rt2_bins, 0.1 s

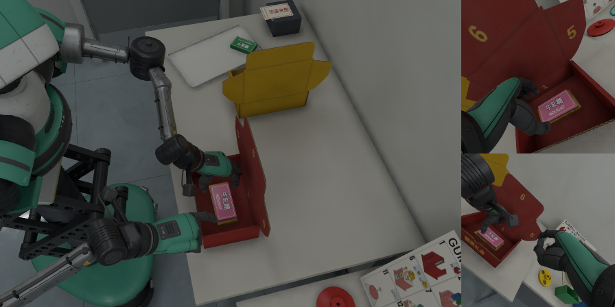R 447 -319 1030, 19 7 -98, 92 33 20, 0, tips 32 78 95, 29 110 121, 5 40 64, -10 37 59, -22 38 55. L 518 -119 883, 0 -1 -100, -99 -17 0, 68, tips 15 -5 124, 21 -88 125, 4 -88 125, -13 -89 121, -28 -90 109. Base. Camera 514 -631 1842, 4 54 -84, 100 -7 0

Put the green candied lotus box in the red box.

0 128 128 128 128 128 128 255 128 128 128 128 128 128 128 128 128 128 128 128 128 128 128 121 146 131 126 132 132 81 128 128 128 128 128 128 128 128 128 128 128 128 128 128 128 128 128 128
